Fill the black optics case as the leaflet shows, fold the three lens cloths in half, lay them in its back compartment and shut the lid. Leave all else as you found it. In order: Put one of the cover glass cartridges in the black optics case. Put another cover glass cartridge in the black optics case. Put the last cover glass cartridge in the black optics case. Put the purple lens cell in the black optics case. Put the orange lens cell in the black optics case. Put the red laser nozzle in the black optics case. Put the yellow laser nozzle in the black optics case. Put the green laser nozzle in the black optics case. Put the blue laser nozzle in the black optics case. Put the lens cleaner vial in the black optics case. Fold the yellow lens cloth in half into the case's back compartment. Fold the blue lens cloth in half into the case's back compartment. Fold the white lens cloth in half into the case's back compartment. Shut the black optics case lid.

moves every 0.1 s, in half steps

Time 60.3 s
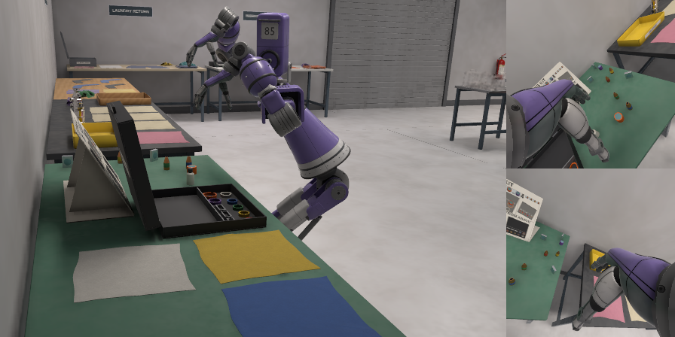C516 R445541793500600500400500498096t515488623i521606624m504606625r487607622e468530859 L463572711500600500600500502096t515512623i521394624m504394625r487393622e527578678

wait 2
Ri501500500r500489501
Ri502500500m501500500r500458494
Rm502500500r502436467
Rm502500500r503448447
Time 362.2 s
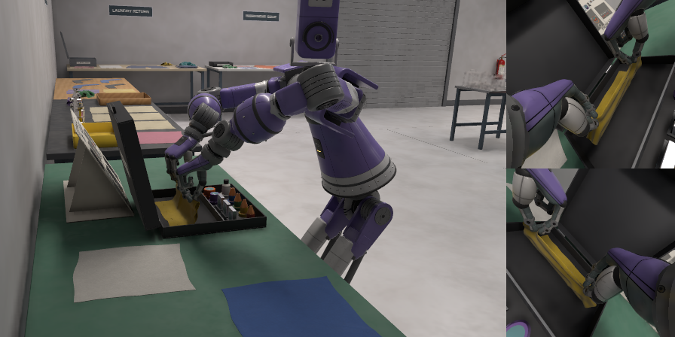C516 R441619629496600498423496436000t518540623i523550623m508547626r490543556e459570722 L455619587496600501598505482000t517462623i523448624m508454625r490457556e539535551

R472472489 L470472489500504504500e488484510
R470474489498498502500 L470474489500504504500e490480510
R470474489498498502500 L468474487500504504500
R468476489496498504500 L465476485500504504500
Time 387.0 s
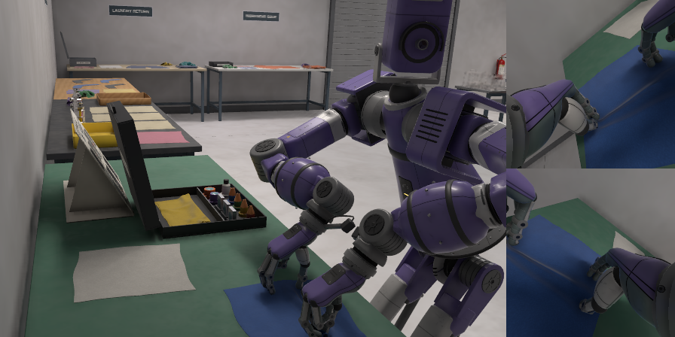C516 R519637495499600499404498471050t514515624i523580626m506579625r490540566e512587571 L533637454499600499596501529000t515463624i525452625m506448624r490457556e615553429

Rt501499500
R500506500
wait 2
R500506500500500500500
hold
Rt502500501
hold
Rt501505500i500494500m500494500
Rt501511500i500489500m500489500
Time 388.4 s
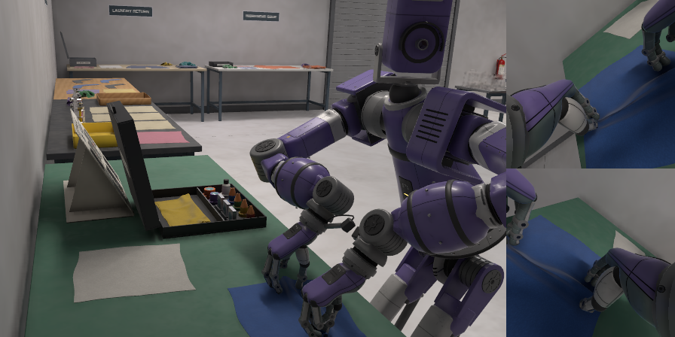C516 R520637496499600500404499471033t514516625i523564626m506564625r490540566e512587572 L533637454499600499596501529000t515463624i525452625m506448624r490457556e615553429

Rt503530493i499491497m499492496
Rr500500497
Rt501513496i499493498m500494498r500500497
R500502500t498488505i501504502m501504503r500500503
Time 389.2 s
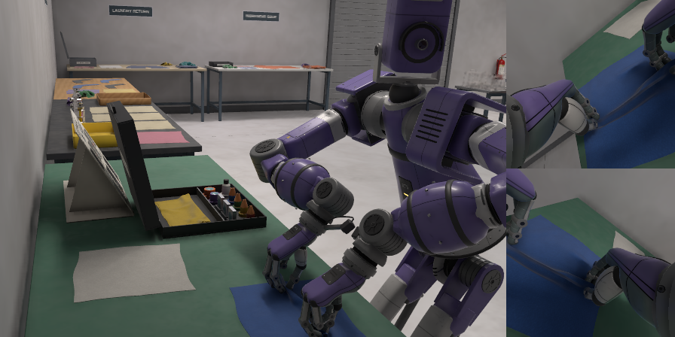C516 R519638496498600499404498471002t516540621i523557624m506557623r490540564e512587572 L533637454499600499596501529000t515463624i525452625m506448624r490457556e615553429

R500508500t500503499i500497500m500497499r500500497
Rt500499501m500499500r500500497
Rt499497502i501499501m500500501
R502506500t499496502i500501501m500501502r500501497
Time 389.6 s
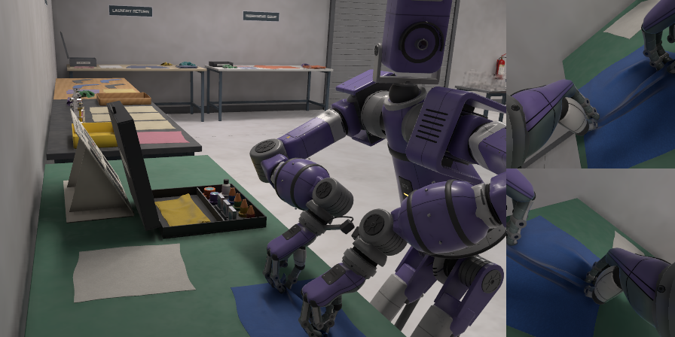C516 R519638496498600499404498471000t516541622i523555624m506555623r490540560e512587572 L533637454499600499596501529000t515463624i525452625m506448624r490457556e615553429

Ri500501501r500501499
Rt499497501i500500501r500501500
Rr500500502
Rt500497501r500500503
hold
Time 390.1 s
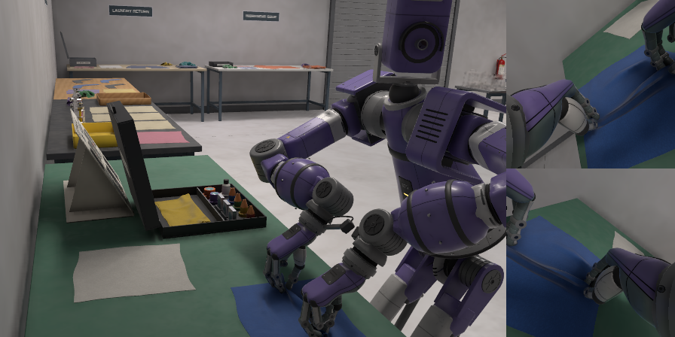C516 R519637496498600499404498471002t515538623i523555625m506556625r490541560e512587572 L533637454499600499596501529000t515463624i525452625m506448624r490457556e615553429

R502506500r500500503
Ri501501500
Rr500499502
hold
Rt499498501
R502506500r500500501
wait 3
Rt500501500i500498500m500498500
Rt500506498i499496499m500496498r500500498
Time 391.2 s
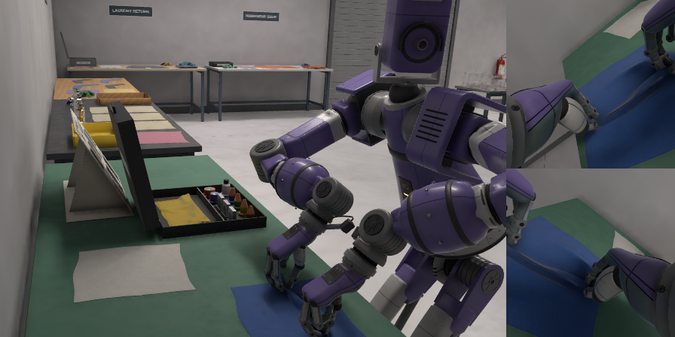C516 R519637496498600499404498471002t516539623i524555625m506556625r490540565e512587572 L533637454499600499596501529000t515463624i525452625m506448624r490457556e615553429

R502504500t501511496i499494498m500493497r500500497
Ri499493498
Ri499494498r500500497
Rr500500497
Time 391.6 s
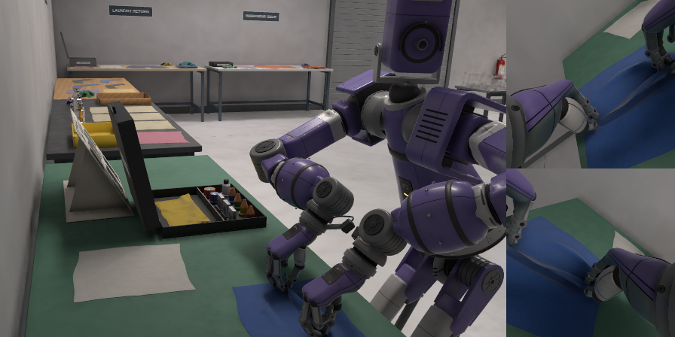C516 R519637496498600499404498471000t516541623i524553625m506554624r490540562e512587572 L533637454499600499596501529000t515463624i525452625m506448624r490457556e615553429

hold
Rr500501497
hold
Rr500501498
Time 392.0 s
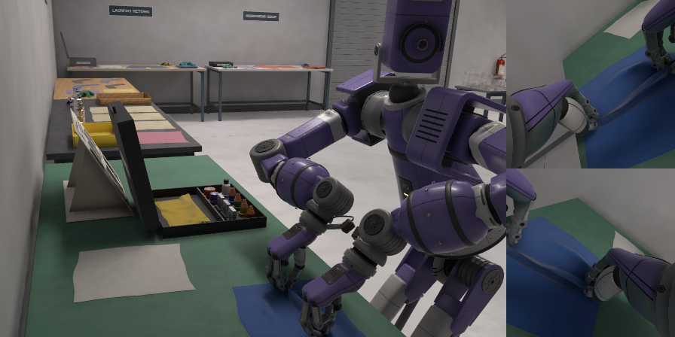C516 R519637496498600499404498471000t516541623i524553625m506554624r490541558e512587572 L533637454499600499596501529000t515463624i525452625m506448624r490457556e615553429

Rr500501498
hold
Rr500501499
R500502500 L500502500
R500500500 L500500500
R500494500 L500494498
R500488500 L500488500
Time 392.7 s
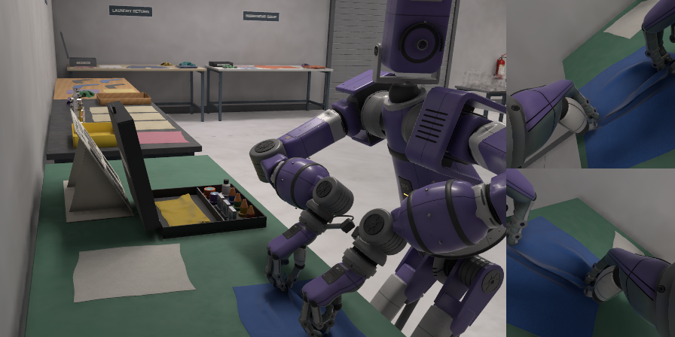C516 R519637496499600500404498471000t516541623i524553625m506553624r490543556e512587572 L533637454499600499596501529000t515463624i525452625m506448624r490457556e615553429

R500484500t501510497 L500484500
R500480500 L500480500
R500476500m500495498 L500478500
R500476500i499494498 L500476500
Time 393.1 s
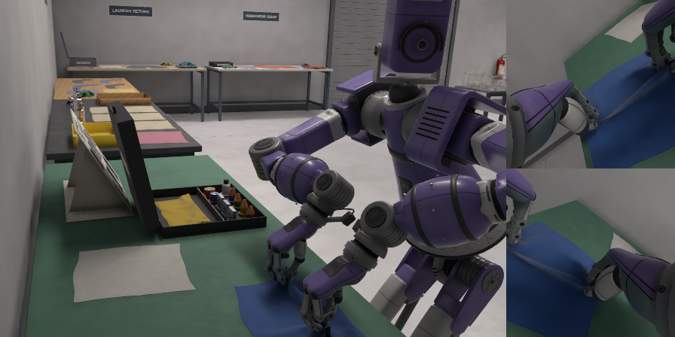C516 R519633496499600500404498471000t516541623i524553625m506553624r490543556e511585571 L533633454499600499596501529000t514463624i525452625m506448624r490457556e617552430

R500478500t501510496m499494498 L500478500
R500482500 L500482500
R500486500i498494498 L500486500
R500490500t501511496 L500488500
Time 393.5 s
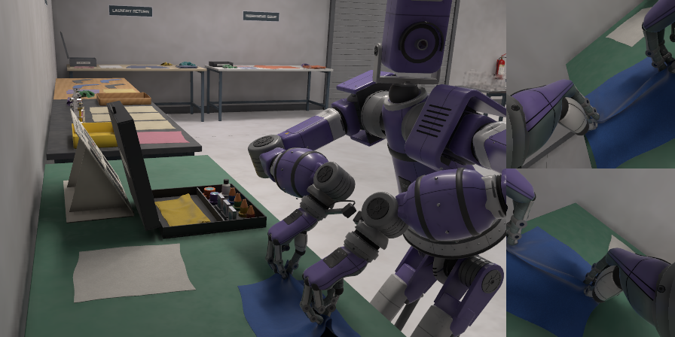C516 R519629496499600499404498471000t516541623i524553625m506552624r490543556e510584571 L533629454499600499596501529000t514463624i525452625m506448624r490457556e619552430

R500494500 L500494500
L500498500
hold
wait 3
R500494500 L500494500
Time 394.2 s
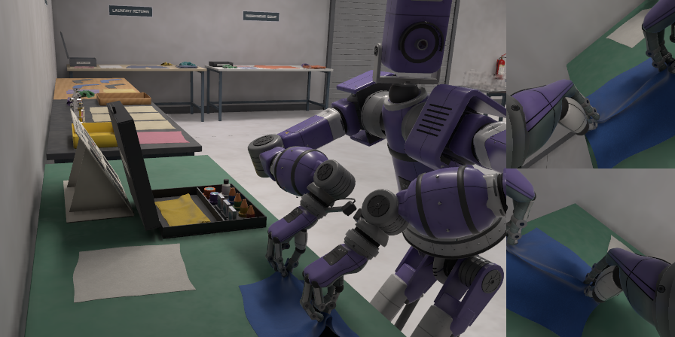C516 R519628496499600500404498471000t515541623i523553625m506552624r490543556e510583571 L533628454499600499596501529000t514463624i525452625m506448624r490457556e620552430

R500488500 L500488500
R500478500 L500480500
R500472500e494480494 L498474500
R500464500e492474494 L498466500
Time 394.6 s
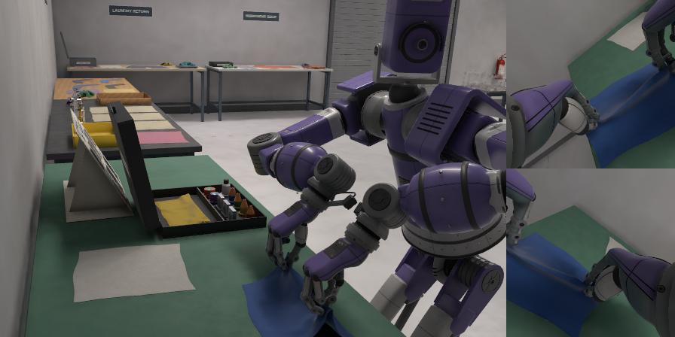C516 R519624496499600499404498471000t515541623i523553625m506552624r490543556e509581570 L532624454499600499596501529000t514463624i525452625m506448624r490457556e621551430

R500460500e490466494 L500460500500500498500
R500458500502500498500e488454492 L500458500
R500458500e488446494 L498458500
R500456500e488442496 L498458500
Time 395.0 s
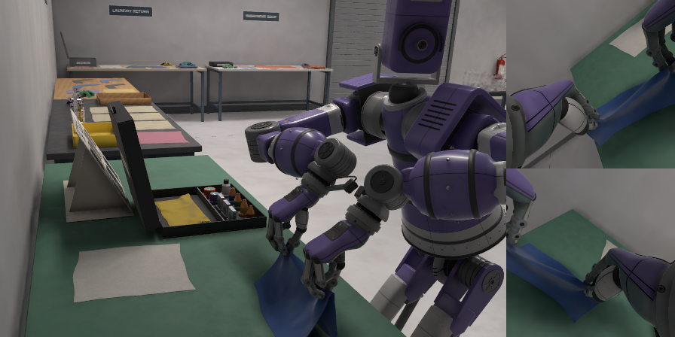C516 R519615496499600500404499471000t515541623i523553625m506552624r490543556e507572569 L532615454500600499596501529000t514463624i525452625m506448624r490457556e624551430

R500458502e490444498 L498460500
R498460504e490444500 L496460502
R494460506e492444504 L494462504
R488464508e492444510 L490466508500500498500
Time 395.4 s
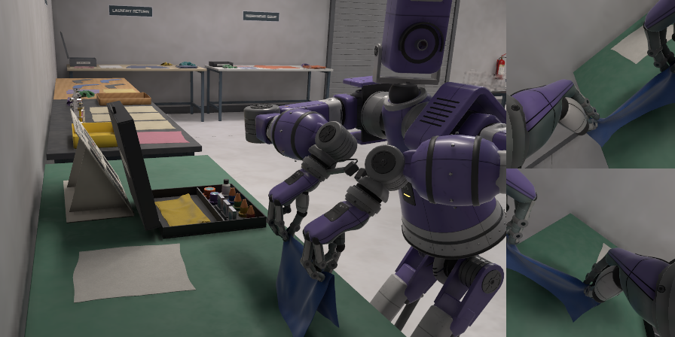C516 R519606496499600500404499471000t515541623i523553625m506552624r490543556e505560569 L532607454500600500596500529000t514463624i525452625m506448624r490457556e624549431

R484468511500498498500e491444520 L486466510502498498500
R479474515e491452526 L483472515
R475474519500498500500e491466530 L479474519500498500500
R473476521500498500500e491476532 L475476521
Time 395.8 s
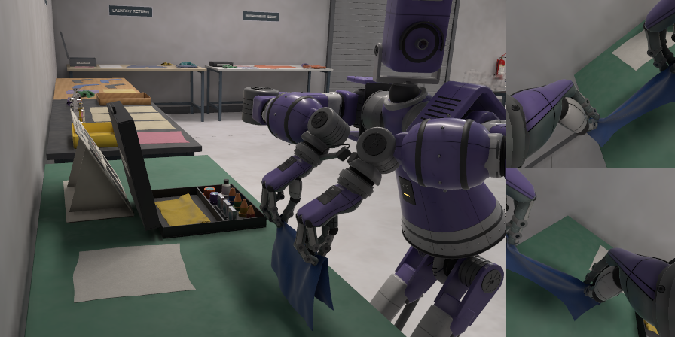C516 R514600499500600500405500470000t515541623i523553625m506552624r490543556e503550574 L528600457501600500595499530000t514463624i525452625m506448624r490457556e619544430

R471478523e491490532 L475478523500498500500
R469480523500498500500e491492536 L473478523500496500500
R469478523500496500500 L473478525
R471478523 L473480525
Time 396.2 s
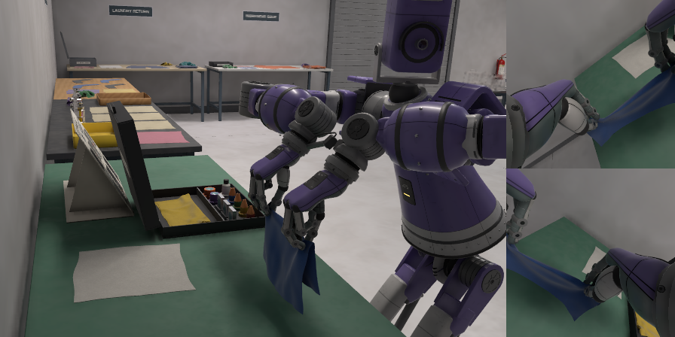C516 R508595504500600500405500468000t515541623i523553625m506552624r490543556e501547582 L522595462501600500595499532000t514463624i525452625m506448624r490457556e610537431

R471480523500498500500 L473480525500498500500
R469480521500498500500 L473478523
R469480521500498500500 L473478523500498502500
R473482519500498500500 L477480521500498502500
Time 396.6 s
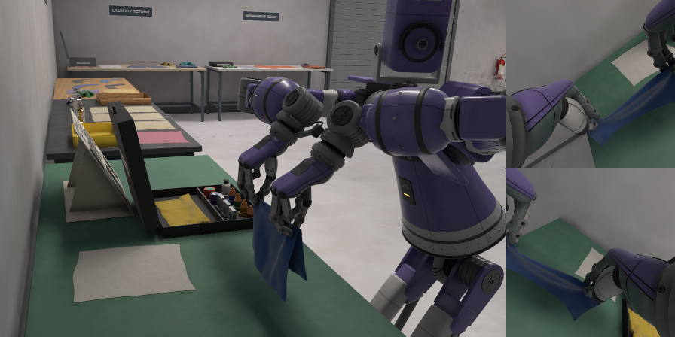C516 R502591509500600500406500467000t515541623i523553625m506552624r490543556e500546589 L517591467500600500594500533000t514463624i525452625m506448624r490457556e602531433

R479484517 L481484519500498500500e472486509
R484488513500498500500 L484488513500498500500
R488490508 L490492508
R494494504 L494496504
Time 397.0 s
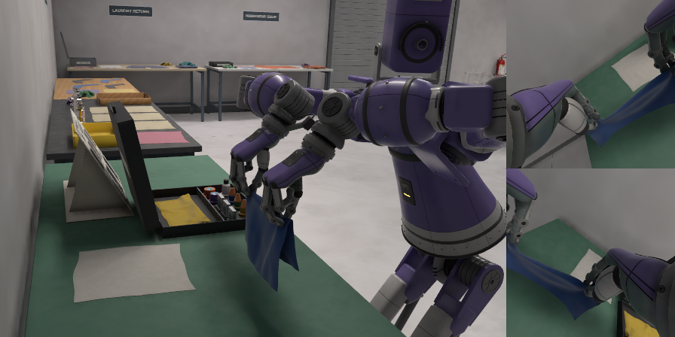C516 R498588512500600500406500465000t515541623i523553625m506552624r490543556e500545593 L513588471500600500594500535000t514463624i525452625m506448624r490457556e598528435

hold
L500500500
hold
hold
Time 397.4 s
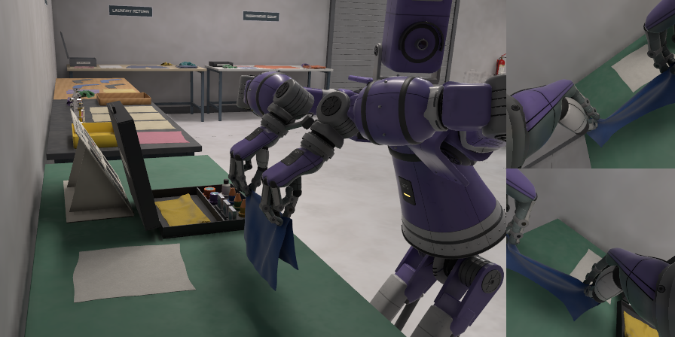C516 R498588512500600500406500465000t515541623i523553625m506552624r490543556e500545594 L513588471500600500594500535000t514463624i525452625m506448624r490457556e597528435

hold
hold
hold
hold
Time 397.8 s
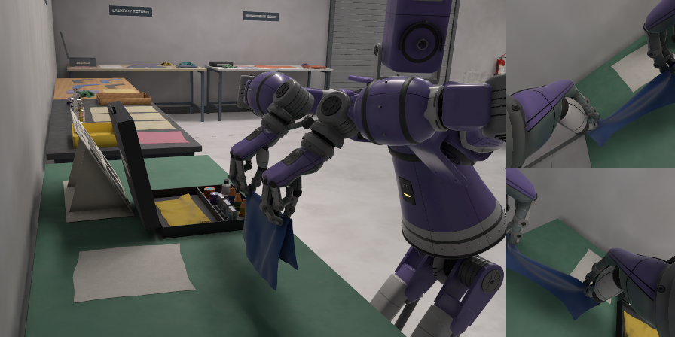C516 R498588512500600500406500465000t515541623i523553625m506552624r490543556e500545593 L513588471500600500594500535000t514463624i525452625m506448624r490457556e597528435

hold
hold
hold
hold
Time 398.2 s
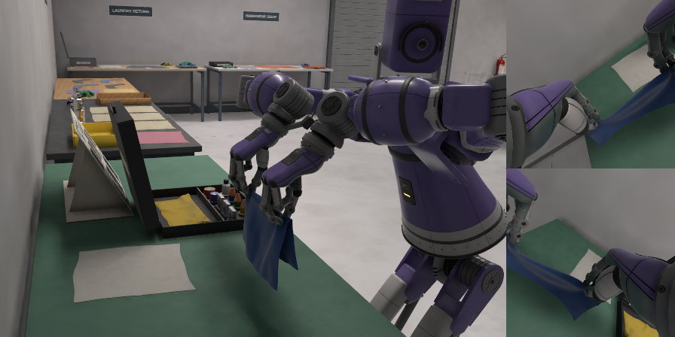C516 R498588512500600500406500465000t515541623i523553625m506552624r490543556e500545593 L513588471500600500594500535000t514463624i525452625m506448624r490457556e597528435

hold
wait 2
B500498500
B500495500
B500492500
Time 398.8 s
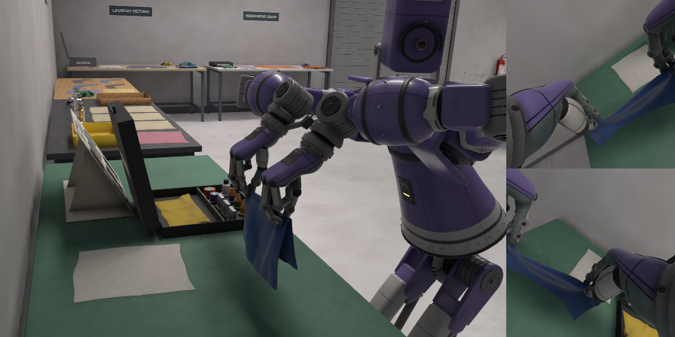C516 R497588513500600500406500465000t515541623i523553625m506552624r490543556e500545594 L513588472500600500594500535000t514463624i525452625m506448624r490457556e597528436

B500490500
B500487500
B500484500
B500482500
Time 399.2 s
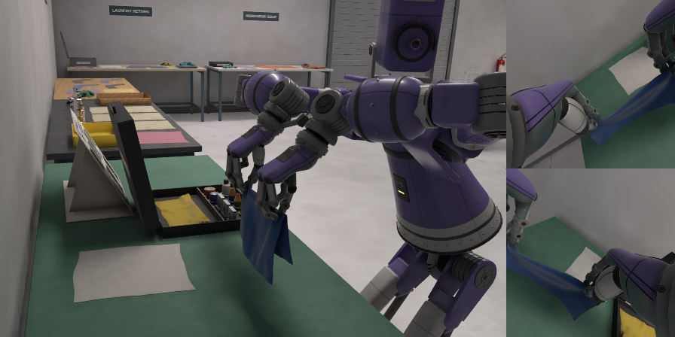C516 R495588518500600500406500465000t515541623i523553625m506552624r490543556e498545599 L511588477500600500594500535000t514463624i525452625m506448624r490457556e595528441

B500480500
B501477500
B501474500
B500472500
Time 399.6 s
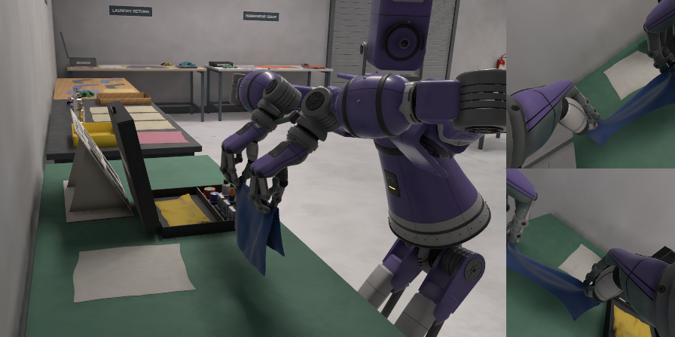C516 R492588528500600500406500465000t515541623i523553625m506552624r490543556e494545608 L507588487500600500594500535000t514463624i525452625m506448624r490457556e592528450

B500470500
B500469500
B500467500
B500465500
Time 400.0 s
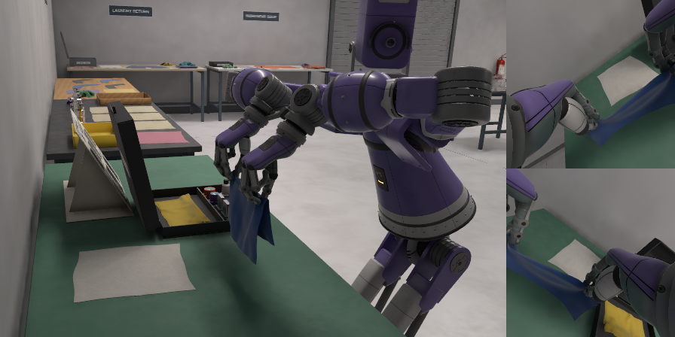C516 R487588541500600500406500465000t515541623i523553625m506552624r490543556e490545621 L502588500500600500594500535000t514463624i525452625m506448624r490457556e587528462

B501463500
B501462500
B500461499
B500461499
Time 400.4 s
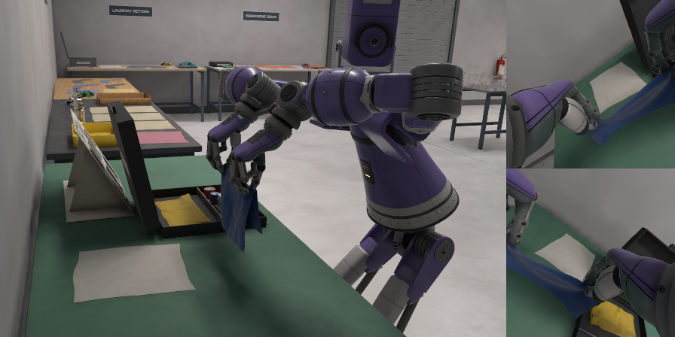C516 R481588556500600500406500466000t515541623i523553625m506552624r490543556e484545636 L496588515500600500594500534000t514463624i525452625m506448624r490457556e581528478

B500461500
B500460500
B501459500
B501460500
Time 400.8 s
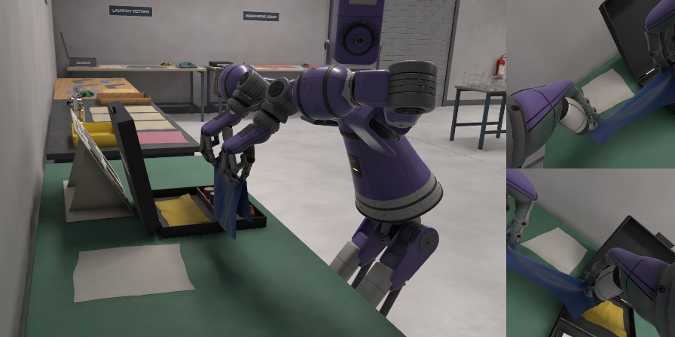C516 R475588572500600500406500466000t515541623i523553625m506552624r490543556e478545652 L490588531500600500594500534000t514463624i525452625m506448624r490457556e575528494

B500460500
B500460500
B500460500
B501460500
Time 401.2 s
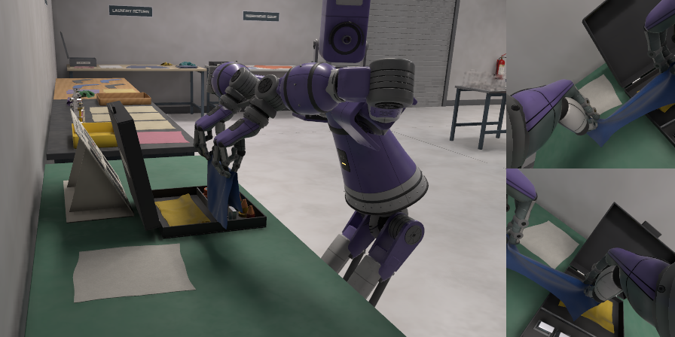C516 R469588588500600500406500466000t515541623i523553625m506552624r490543556e472545668 L484588547500600500594500534000t514463624i525452625m506448624r490457556e569528510

B501462500
B500464500
B500465500
B500466500
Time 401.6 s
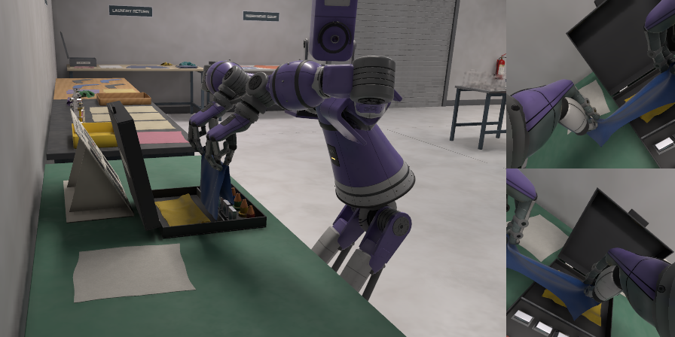C516 R464588603500600500406500466000t515541623i523553625m506552624r490543556e467545683 L479588562500600500594500534000t514463624i525452625m506448624r490457556e563528524

B500468500
B500469500
B501472500
B501474500
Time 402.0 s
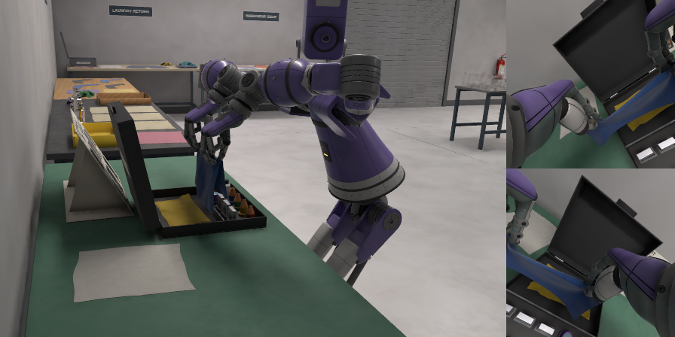C516 R459588615500600500406500466000t515541623i523553625m506552624r490543556e462545695 L474588574500600500594500534000t514463624i525452625m506448624r490457556e559528537

B500476500
B500479500
B500482500
B500484500
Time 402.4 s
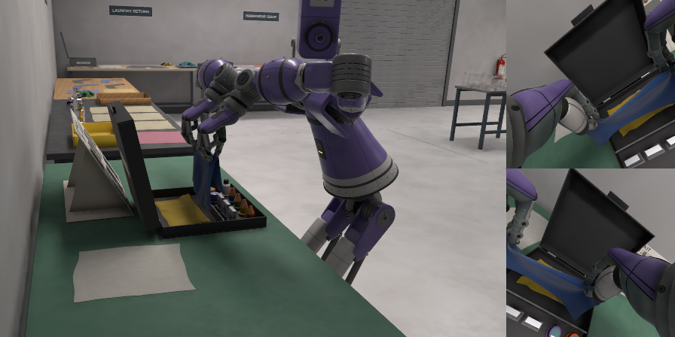C516 R456588623500600500406500466000t515541623i523553625m506552624r490543556e459545704 L471588582500600500594500534000t514463624i525452625m506448624r490457556e555528545

B500486500
B500489500
B500492500
B500495500
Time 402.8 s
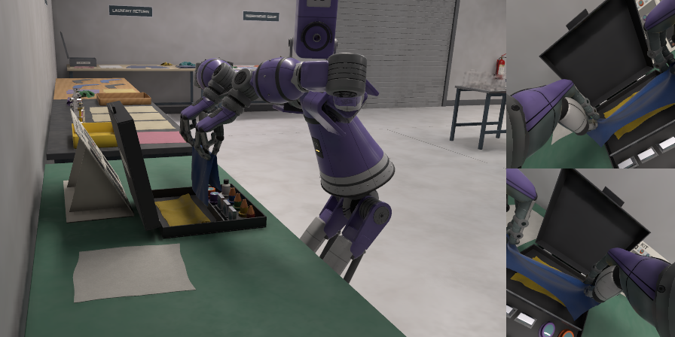C516 R454588627500600500406500466000t515541623i523553625m506552624r490543556e457545709 L469588586500600500594500534000t514463624i525452625m506448624r490457556e554528550

hold
hold
hold
hold
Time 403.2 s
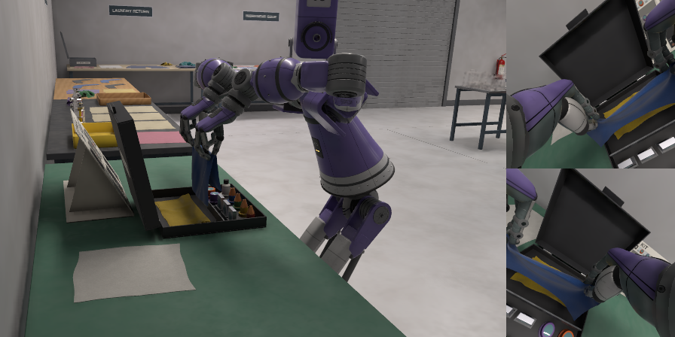C516 R454588627500600500406500466000t515541623i523553625m506552624r490543556e457545709 L469588586500600500594500534000t514463624i525452625m506448624r490457556e554528550

hold
hold
hold
hold
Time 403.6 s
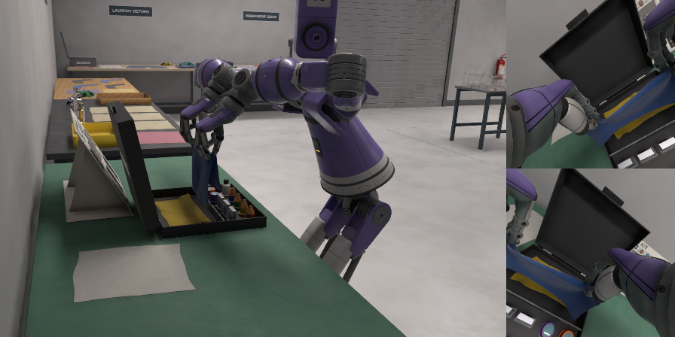C516 R454588627500600500406500466000t515541623i523553625m506552624r490543556e457545709 L469588586500600500594500534000t514463624i525452625m506448624r490457556e554528550

hold
R500504502 L500504502
R500508504 L500508504
R500512508 L502512508
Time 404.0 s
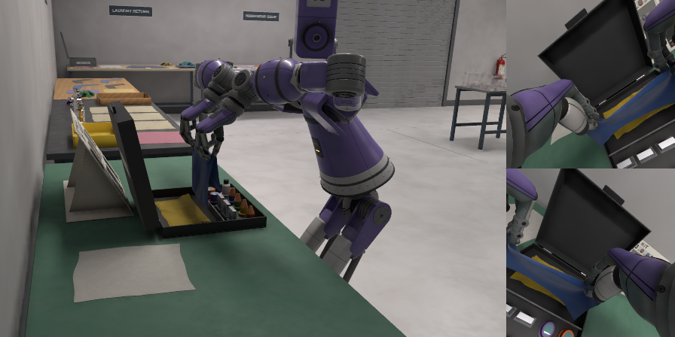C516 R454589628500600500406500466000t515541623i523553625m506552624r490543556e457546709 L469589587500600500594500534000t514463624i525452625m506448624r490457556e553528551

R502514510 L502514510
R502518512 L502518512
R502522514 L502522514
R503524516 L503524516
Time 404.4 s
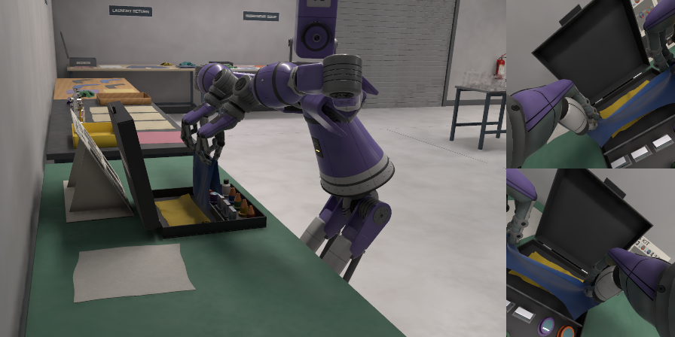C516 R455593631500600500406500466000t515541623i523553625m506552624r490543556e456548712 L470593589500600500594500534000t514463624i525452625m506448624r490457556e551528551

R503524516 L502524514
R502524512 L502526512
R502526508 L504526508
R502528504 L502526504
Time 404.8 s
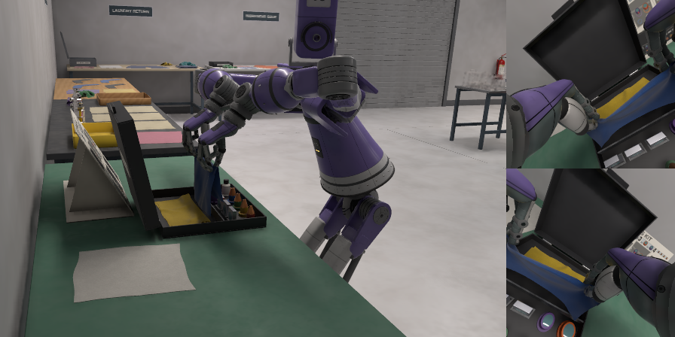C516 R455598633500600500406500465000t515541623i523553625m506552624r490543556e456551714 L471599592500600500594500534000t514463624i525452625m506448624r490457556e549529551

R500528502 L502528502
R498526500 L498526500
R494524498 L494524496
R488522494e500506500 L488522494
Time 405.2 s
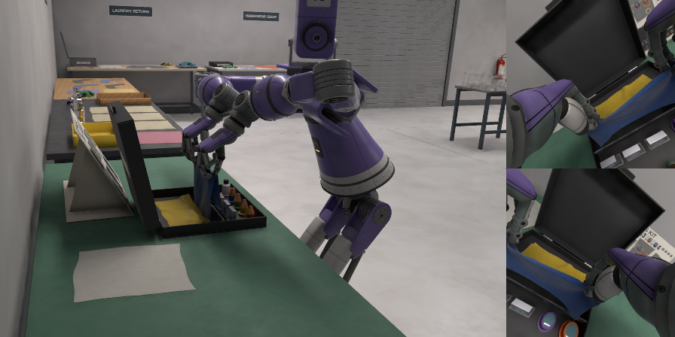C516 R455604633500600500406500466000t515541623i523553625m506552624r490543556e456555714 L470604591500600500594500535000t514463624i525452625m506448624r490457556e547531551

R484522493 L484522495
R482520495 L484520495
R484522495500498500500 L486522493
R486522495 L486522495
